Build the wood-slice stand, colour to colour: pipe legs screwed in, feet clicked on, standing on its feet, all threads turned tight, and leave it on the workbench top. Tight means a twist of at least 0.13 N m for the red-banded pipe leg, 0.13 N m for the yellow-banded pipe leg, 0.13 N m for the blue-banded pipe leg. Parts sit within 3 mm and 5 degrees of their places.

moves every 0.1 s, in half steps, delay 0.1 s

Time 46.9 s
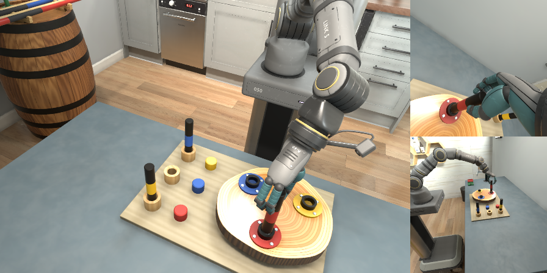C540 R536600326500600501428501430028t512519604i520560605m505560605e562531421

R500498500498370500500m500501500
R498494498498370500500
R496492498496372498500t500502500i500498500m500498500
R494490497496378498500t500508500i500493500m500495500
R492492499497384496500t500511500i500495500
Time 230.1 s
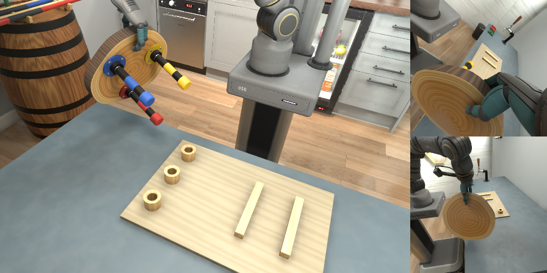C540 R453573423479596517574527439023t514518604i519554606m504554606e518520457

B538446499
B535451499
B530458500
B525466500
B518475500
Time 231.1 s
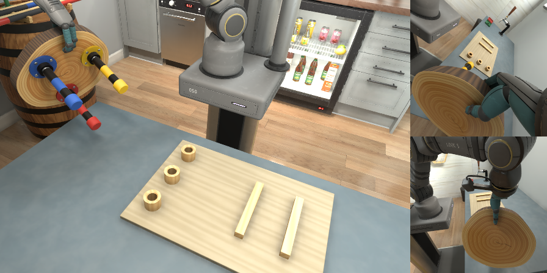C540 R417573417479596517574527439023t514518604i519554606m504554606e479519450

hold
R504500502503500504500
R507512507507500509500
R509524511511500511500
R508528513510502513500
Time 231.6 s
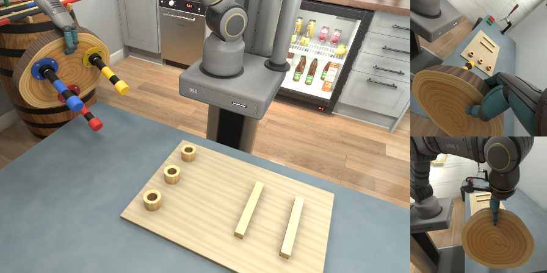C540 R417575417477595519574530439023t514518604i519554606m504554606e479519450

R510530513512502516500
R510530513512502516500
R510532513512500516500
R508534513512500514500
R509530509510500513500
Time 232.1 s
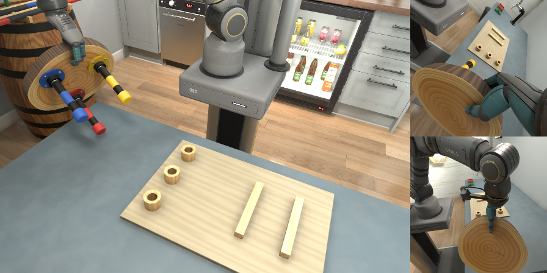C540 R418583420469591526570541441023t514518604i519554606m504554606e483516450

R512524503511500511500
R514518498509500511500
R515514494507500509500
R513512492t504545476i497475488m500478487
Ri497476489m500480489
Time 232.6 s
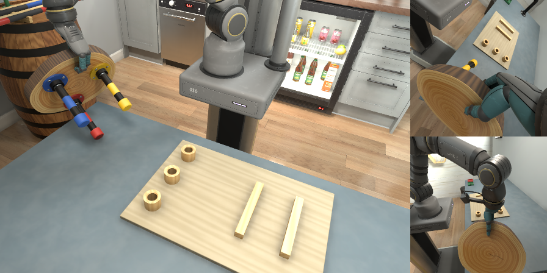C540 R419588421462587531566549444023t515516604i519552605m504551604e486514449

Ri497478490m500482490
hold
hold
R514504482507502505500
R524500469513502510500
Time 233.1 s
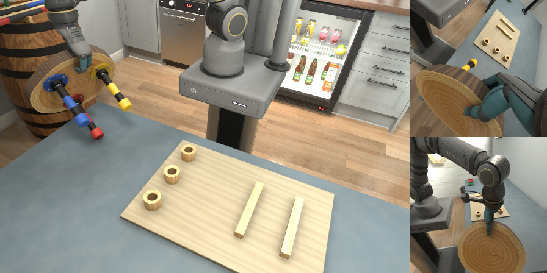C540 R420588421461586532566550444023t515514604i520550605m504550604e487514449

R538496450520502517500
R546494441526502519500
R553496432532504522500
R557498426535504525500
R562502421535506526500
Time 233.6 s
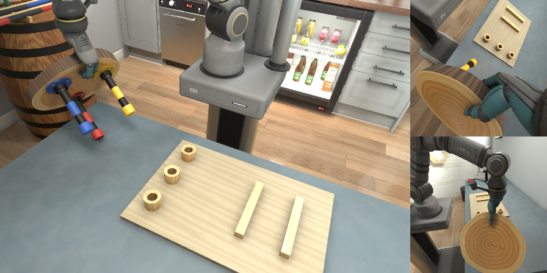C540 R426587412452576545558565451023t515515604i520551605m504550604e492512446

R564504419535504526500
R565510417533506526500t504549474m500482490
R565514417533506524500
R564520419533506524500
R562528421533506526500t505546476i495475488m500478488
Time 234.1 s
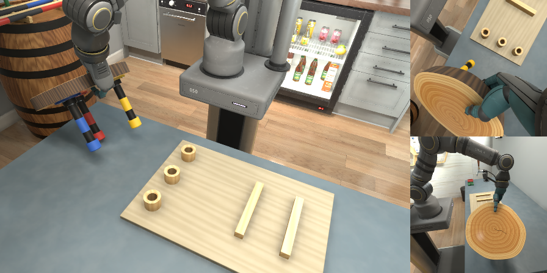C540 R438588397443554562543584466023t514518604i521553606m504553606e497516435

R564534425531504528500
R565538431529504528500
R564542437527502528500t505543476i495472486m499476486
R559544445527500526500
R550544452523500523500
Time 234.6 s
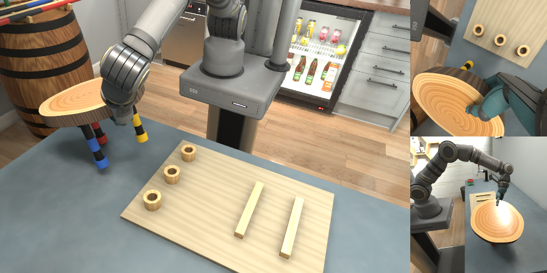C540 R450595384437529572525595484023t514519604i520555606m505555606e502527420

R541540461522500521500
R532534470516500516500
R525528477512500514500
R520520482511500511500
R516516486509500509500
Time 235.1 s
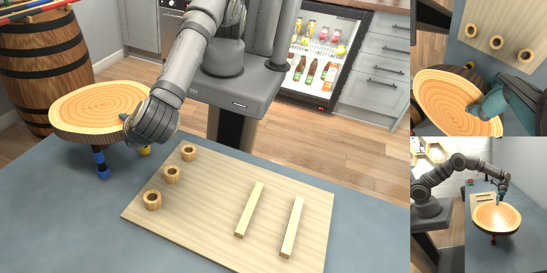C540 R457602377435512575514599496023t515520604i520556606m505555606e506540409

hold
Rt503542478m499475486
hold
R502498500
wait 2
R502502500t501524492i498484495m500486494
Rt500501500i500500501m500499500
Rt500499500i500501500m500501500
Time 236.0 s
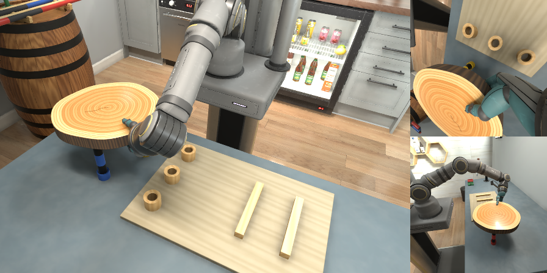C540 R459604375434506575509600500023t516519604i520556606m505555606e507545407

R500500500t500499500i500502500m500502500
Rt500499499i500502499m500502499
Rt500499499i500503499m500503499
Rt499495499i500507499m500507499
R500500498t498490500i500511499m500512499
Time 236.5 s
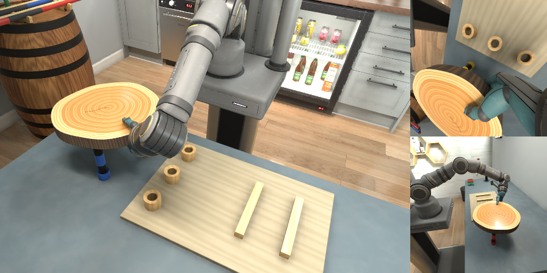C540 R460604375434507575509600500030t516516604i520558606m505558606e507545407

R512498487t498490501i500512500m500513500
R523496475t498494501
R535496460i500504500
R542494451t499501500
R545492445
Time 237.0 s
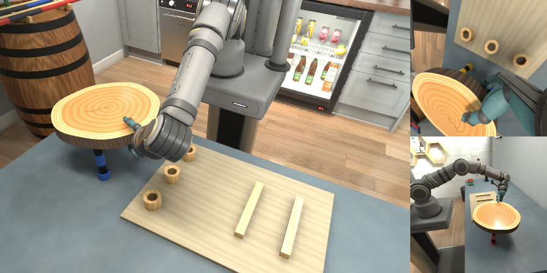C540 R462604372434507575510600500054t513506604i520572606m505572606e508548406

R545486447
R535474460
R523464477
R511468491
R502478498
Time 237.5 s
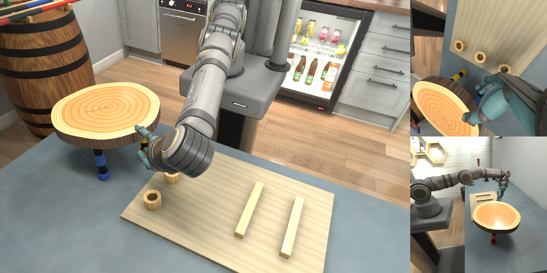C540 R471601362434507575510600500053t513507604i520572606m505572606e509564402

hold
hold
hold
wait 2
R517490492500492500500t500497500i500503499m501502499
R536478484500484500500i500503499
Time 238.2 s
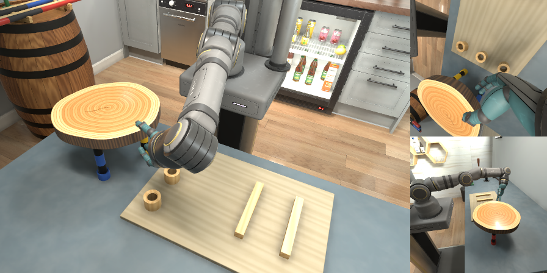C540 R471598362434507575510600500053t513507604i520572606m505572606e509565402

R561460479500474500500t500492500i500508500m500508500
R577444481500464498500t500488500i500512500m500512500
R582430490500456498500t500486499i500511500m500514500
R579422500500452498500
R571422509500452500500i500504499
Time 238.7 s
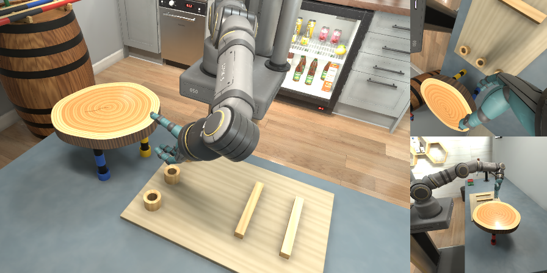C540 R482591358422507562510600502078t513494604i520585605m505584605e518551404

R563426512498454500500m500502500
R551440512500464500500
R535456508500474500500
R519474506500486500500
hold
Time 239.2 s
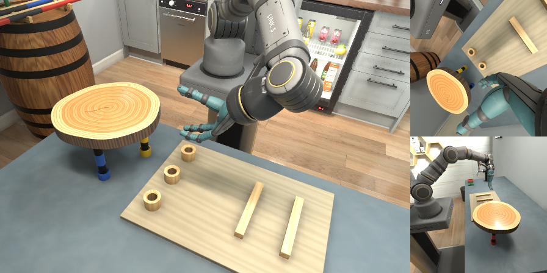C540 R494577359407507537509600504081t513490603i520589604m506590605e527531414

hold
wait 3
R498500500
R496500498
R495502495
hold
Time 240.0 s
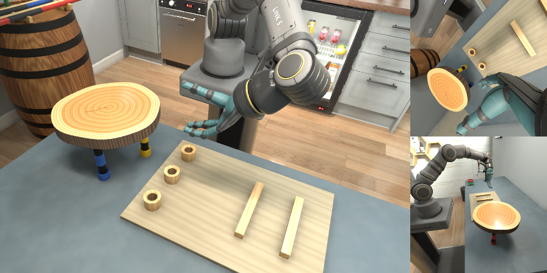C540 R495576359406507534509600504081t513490603i520589604m506590605e528530415

hold
hold
hold
hold
hold
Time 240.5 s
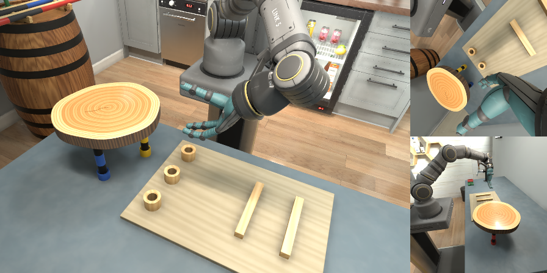C540 R494576359406507534509600504081t513490603i520589604m506590605e528530415

hold
hold
hold
hold
hold
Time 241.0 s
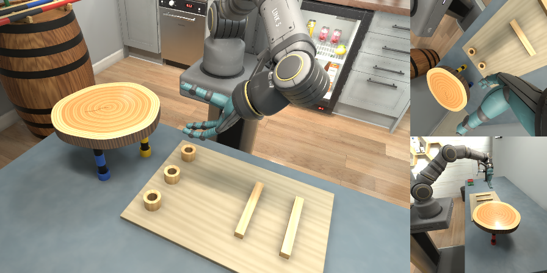C540 R494576359406507534509600504081t513490603i520589604m506590605e528530415

done
